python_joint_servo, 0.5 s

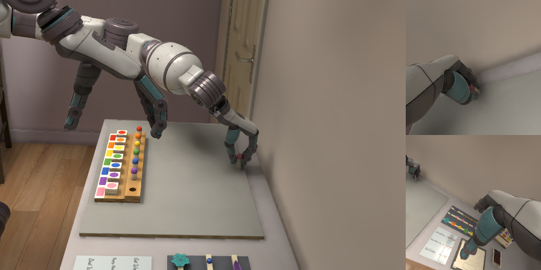R joints 42 94 14 108 90 -77 19, 616 -560 389, 0 0 -100, 100 0 0, 119, tips 21 -14 152, 30 130 154, 6 130 155. L joints 113 12 -91 68 47 -75 78, 944 -57 50, 0 1 -100, -97 -26 0, 8, tips 21 -43 153, 34 -71 155, 9 -72 154. Torso joints 385. Base. Camera 691 -1271 722, 10 89 -44, 99 -7 8
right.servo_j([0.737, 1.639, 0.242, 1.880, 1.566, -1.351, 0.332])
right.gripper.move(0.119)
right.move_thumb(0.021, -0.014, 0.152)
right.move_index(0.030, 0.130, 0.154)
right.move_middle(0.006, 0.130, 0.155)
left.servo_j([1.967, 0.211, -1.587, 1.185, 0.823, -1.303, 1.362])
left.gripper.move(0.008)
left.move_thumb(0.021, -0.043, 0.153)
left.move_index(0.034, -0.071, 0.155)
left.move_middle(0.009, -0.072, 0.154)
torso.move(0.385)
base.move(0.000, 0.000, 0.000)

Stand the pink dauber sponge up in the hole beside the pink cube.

right.servo_j([0.739, 1.637, 0.242, 1.881, 1.565, -1.354, 0.332])
left.servo_j([1.967, 0.225, -1.580, 1.291, 0.805, -1.371, 1.426])
left.gripper.move(0.000)
left.move_thumb(0.022, -0.053, 0.151)
left.move_index(0.033, -0.067, 0.153)
left.move_middle(0.009, -0.069, 0.153)
